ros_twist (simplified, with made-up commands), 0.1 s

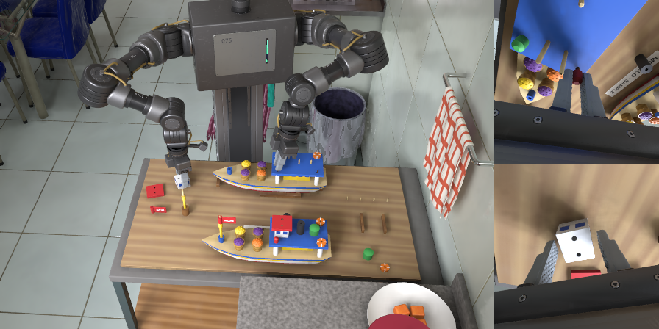R 411 -269 45, 0 0 -100, 97 26 0, 55. L 502 47 143, 2 -21 -98, 100 9 0, 13. Base. Camera 1683 -233 1328, -71 11 -70, 16 99 -1

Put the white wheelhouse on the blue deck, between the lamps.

right_twist: {linear: {x: 0.001, y: 0.001, z: -0.011}, angular: {x: 0.00, y: 0.00, z: 0.00}}
right_gripper: {position: 0.015}
left_twist: {linear: {x: 0.003, y: 0.000, z: -0.019}, angular: {x: 0.00, y: 0.00, z: 0.00}}
left_gripper: {position: 0.000}
cmd_vel: {linear: {x: 0.000, y: 0.000}, angular: {z: 0.00}}
